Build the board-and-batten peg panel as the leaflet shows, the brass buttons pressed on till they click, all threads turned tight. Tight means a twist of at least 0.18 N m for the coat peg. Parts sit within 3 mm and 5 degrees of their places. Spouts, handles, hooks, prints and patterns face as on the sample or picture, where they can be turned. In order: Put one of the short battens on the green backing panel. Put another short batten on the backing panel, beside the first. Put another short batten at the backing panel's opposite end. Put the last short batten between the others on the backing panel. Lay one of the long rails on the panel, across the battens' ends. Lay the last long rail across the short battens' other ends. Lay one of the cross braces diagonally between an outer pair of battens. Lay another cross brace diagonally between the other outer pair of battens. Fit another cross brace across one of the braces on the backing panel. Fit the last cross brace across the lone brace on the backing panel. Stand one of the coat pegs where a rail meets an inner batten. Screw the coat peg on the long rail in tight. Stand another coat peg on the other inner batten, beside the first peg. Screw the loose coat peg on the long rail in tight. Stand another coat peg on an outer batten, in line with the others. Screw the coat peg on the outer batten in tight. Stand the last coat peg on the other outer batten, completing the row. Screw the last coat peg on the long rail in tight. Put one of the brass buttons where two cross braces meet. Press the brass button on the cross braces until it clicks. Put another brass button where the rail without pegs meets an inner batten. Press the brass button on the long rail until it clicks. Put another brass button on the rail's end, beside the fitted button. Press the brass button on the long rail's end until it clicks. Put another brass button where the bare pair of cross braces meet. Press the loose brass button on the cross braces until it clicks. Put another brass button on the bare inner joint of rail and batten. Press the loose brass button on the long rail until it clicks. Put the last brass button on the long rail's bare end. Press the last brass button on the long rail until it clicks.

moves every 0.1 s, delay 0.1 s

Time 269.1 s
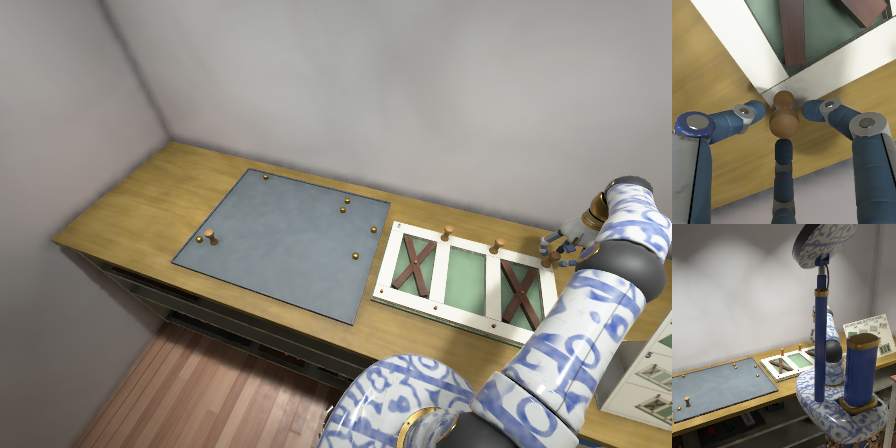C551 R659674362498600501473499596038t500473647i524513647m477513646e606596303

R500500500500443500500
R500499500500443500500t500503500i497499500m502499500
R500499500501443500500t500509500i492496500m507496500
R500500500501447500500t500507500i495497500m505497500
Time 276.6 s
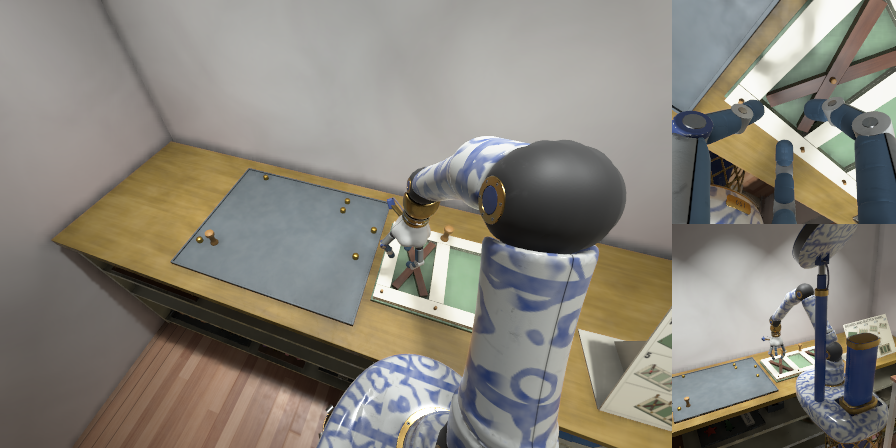C551 R542662353500600500600500494042t500471646i525514646m475515647e544545292

R445504496500497500500
R444506496500497500500
R447507496500497501500
R453508496500498501500
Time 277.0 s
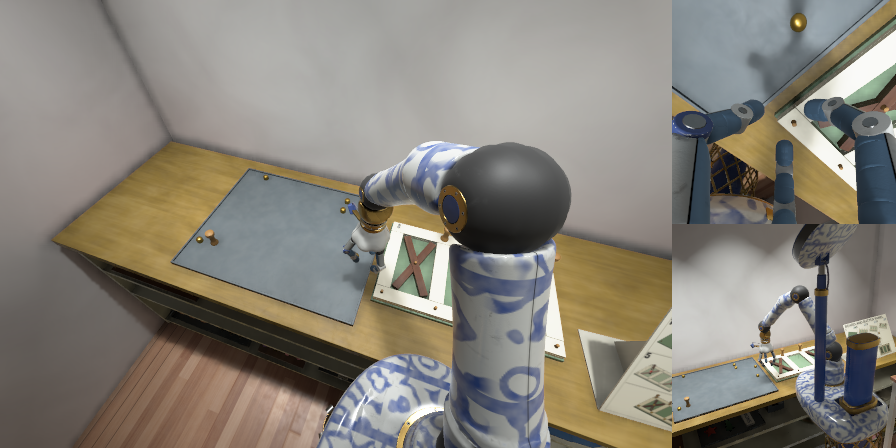C551 R518664351500600500600500498042t500471646i525514646m475515647e536546293

R464512497500498501500
R477514498
R490509499
R498503500
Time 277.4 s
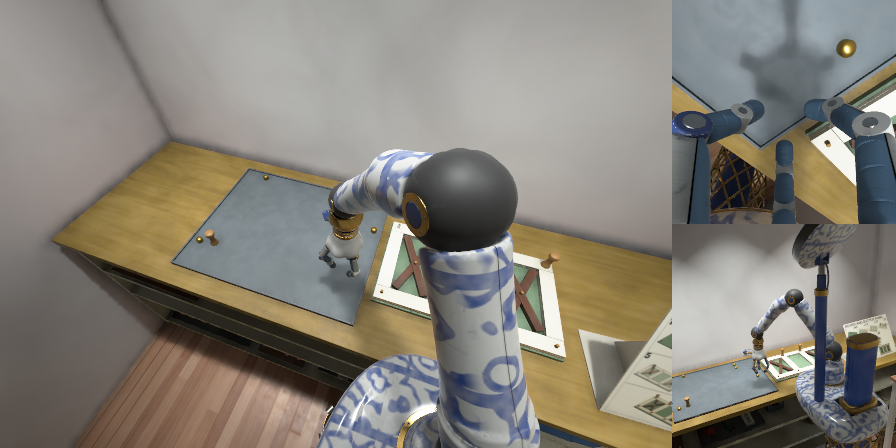C551 R505669350499600500600501501042t500471646i525514646m475515647e528550296

hold
hold
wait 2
B500501500
B500504500
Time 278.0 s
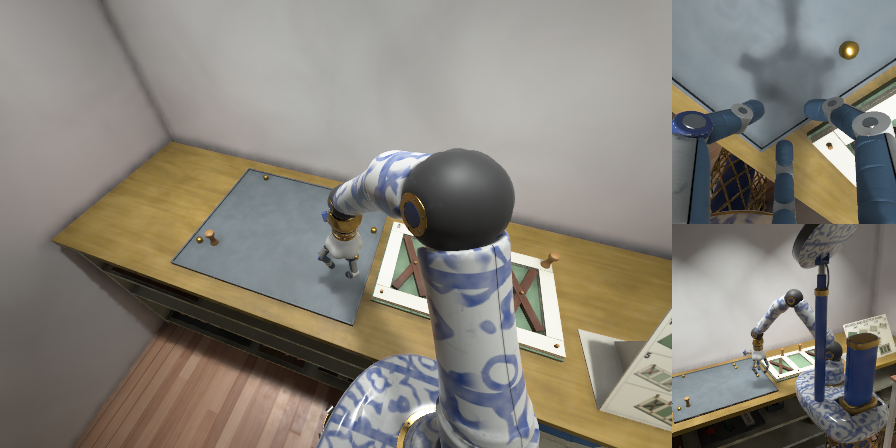C551 R504669350499600500600501501042t500472646i525514646m475515647e528550296

B500509500
B500514500
B500519500
B500524500
